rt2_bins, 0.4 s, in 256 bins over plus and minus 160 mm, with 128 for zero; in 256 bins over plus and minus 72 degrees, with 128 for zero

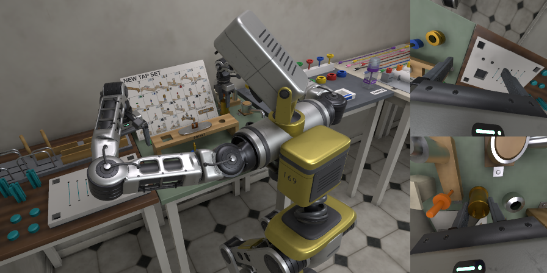R 625 -205 838, 0 0 -100, -100 -1 0, 41. L 360 380 980, 0 0 -100, 0 100 0, 110. Base. Camera -442 565 1535, 71 -42 -56, -56 -83 -8

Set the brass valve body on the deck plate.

0 121 131 146 128 128 133 173 128 128 128 128 128 128 0 128 128 128
